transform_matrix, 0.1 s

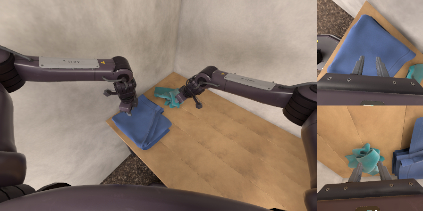R 636 -72 889, 39 24 -89, -67 74 -10, 40. L 501 196 917, 11 9 -99, 99 -9 10, 30. Base. Head 6 52. Camera 132 8 1454, 61 6 -79, 10 -100 0
right matrix: -0.632 -0.671 0.388 0.636 -0.635 0.735 0.236 -0.072 -0.444 -0.097 -0.891 0.889; gripper: 0.040
left matrix: 0.078 0.991 0.109 0.501 0.992 -0.087 0.087 0.196 0.096 0.102 -0.990 0.917; gripper: 0.030
base: 0.000 0.000 0.000
head: 0.098 0.900

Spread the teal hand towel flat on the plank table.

right matrix: -0.694 -0.566 0.444 0.664 -0.522 0.821 0.231 -0.089 -0.495 -0.072 -0.866 0.884
left matrix: 0.078 0.991 0.109 0.500 0.992 -0.087 0.087 0.195 0.096 0.102 -0.990 0.917
head: 0.100 0.900
